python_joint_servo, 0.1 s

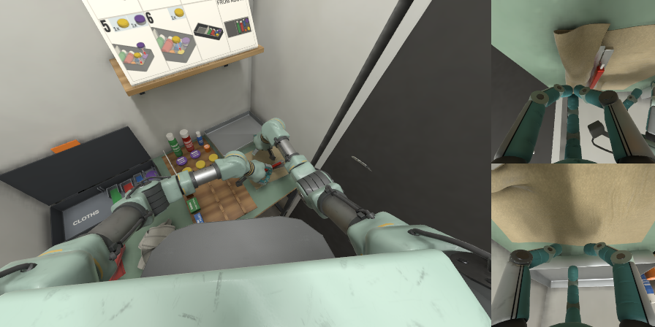R joints 41 4 -24 57 44 -81 -41, 667 -120 848, 39 16 -91, 10 97 21, 40, tips 0 -28 146, 24 14 147, -24 14 146. L joints 46 10 -77 81 62 -55 -47, 491 -140 863, 23 -60 -77, 66 67 -32, 3, tips 0 10 147, 8 -5 146, -9 -5 147. Torso joints 508. Base. Head -5 55. Camera 99 -7 1532, 57 -5 -82, -9 -100 0
right.servo_j([0.717, 0.075, -0.425, 0.988, 0.764, -1.417, -0.721])
right.gripper.move(0.040)
right.move_thumb(0.000, -0.028, 0.146)
right.move_index(0.024, 0.014, 0.147)
right.move_middle(-0.024, 0.014, 0.146)
left.servo_j([0.798, 0.168, -1.340, 1.420, 1.074, -0.954, -0.814])
left.gripper.move(0.003)
left.move_thumb(0.000, 0.010, 0.147)
left.move_index(0.008, -0.005, 0.146)
left.move_middle(-0.009, -0.005, 0.147)
torso.move(0.508)
base.move(0.000, 0.000, 0.000)
head.move(-0.087, 0.959)

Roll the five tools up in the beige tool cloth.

right.servo_j([0.753, 0.052, -0.443, 0.859, 0.738, -1.310, -0.775])
right.move_middle(-0.025, 0.014, 0.147)
left.servo_j([0.799, 0.100, -1.346, 1.307, 1.072, -0.910, -0.864])
left.move_index(0.008, -0.005, 0.147)
